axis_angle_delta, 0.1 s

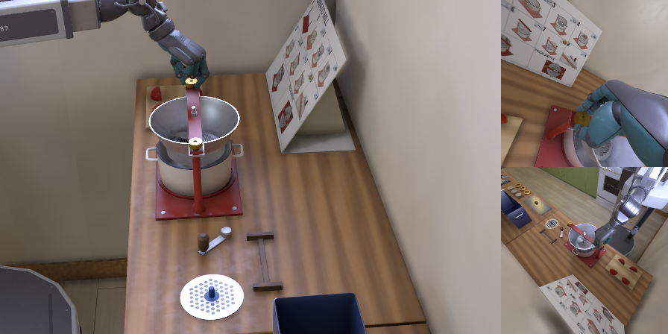R 676 3 199, 0 1 -100, 88 -48 -1, 20, tips 14 30 121, 24 64 123, 5 66 123, -8 28 65, -17 31 57. Base. Camera 461 -1678 1142, 17 80 -58, 98 -21 0

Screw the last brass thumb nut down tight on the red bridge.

position: 0.1 0.0 0.0; rotation: -0.01 0.01 -1.00 27.6; gripper: 0.5; thumb: 0.4 3.0 -1.4; index: -0.3 -1.6 -0.5; middle: 0.1 -1.7 -0.8; ring: 0.0 0.0 -0.2; little: 0.0 0.0 0.1
